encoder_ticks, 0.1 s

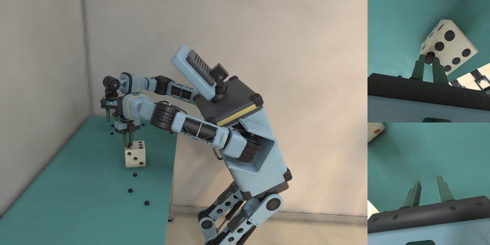R joints 129 39 -91 69 -84 98 -47, 620 -311 154, 1 0 -100, 98 -22 1, 36. L joints 139 -5 -109 66 -62 81 5, 530 -72 127, -1 1 -100, -87 -50 1, 18. Torso joints 385. Base. Camera 477 1219 786, -15 -91 -39, -99 14 5
3518,2493,1010,2834,1087,3158,1512,36,3629,1988,807,2794,1343,2972,2105,18,385,0,0,2048

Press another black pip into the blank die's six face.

3518,2493,1010,2834,1087,3157,1511,36,3628,1981,809,2789,1343,2971,2107,9,385,0,0,2048
